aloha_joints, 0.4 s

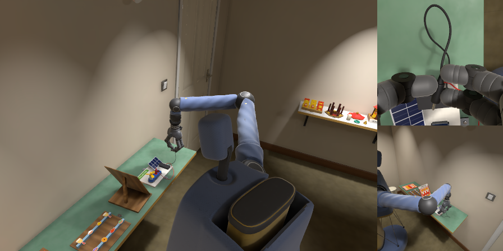R joints 115 50 -117 103 -79 13 -52, 760 -377 893, 0 1 -100, -98 -20 -1, 2, tips 0 -15 159, 15 9 160, -15 11 161. Torso joints 569. Base. Camera -394 632 1950, 62 -61 -49, -67 -74 7
[2.011, 0.875, -2.049, 1.794, -1.374, 0.234, -0.899, 0.01, 0.000, -0.015, 0.159, 0.015, 0.009, 0.160, -0.015, 0.011, 0.161, 0.569, 0.000, 0.000, 0.000]

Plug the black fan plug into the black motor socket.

[2.020, 0.861, -2.024, 1.841, -1.390, 0.246, -0.126, 0.00, 0.000, -0.010, 0.157, 0.015, 0.006, 0.159, -0.015, 0.008, 0.159, 0.568, 0.000, 0.000, 0.000]
